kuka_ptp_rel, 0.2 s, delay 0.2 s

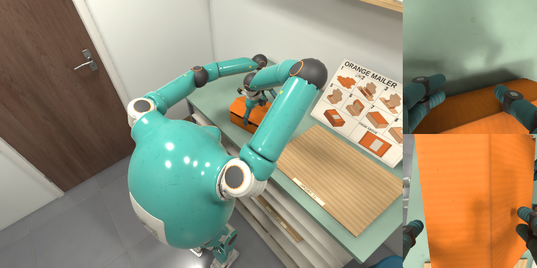R joints 137 38 -120 110 -73 42 -93, 434 -7 147, 26 10 -96, 97 -3 26, 115, tips 0 -67 145, 12 66 147, -12 66 147. L joints 91 23 -70 43 -83 75 -66, 616 12 62, 4 -30 -95, -21 -93 29, 60, tips 0 39 146, 12 -37 147, -12 -38 146. Torso joints 482. Base. Camera -281 -439 979, 43 50 -75, 65 -75 -12

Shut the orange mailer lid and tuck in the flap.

R: PTP_REL {A1 -0.02, A2 0.08, A3 -0.13, A4 0.21, A5 -0.21, A6 -0.16, A7 0.16}
L: PTP_REL {A1 -0.09, A2 -0.18, A3 -0.04, A4 -0.21, A5 -0.04, A6 -0.11, A7 -0.08}
L: GRIP(60.1)
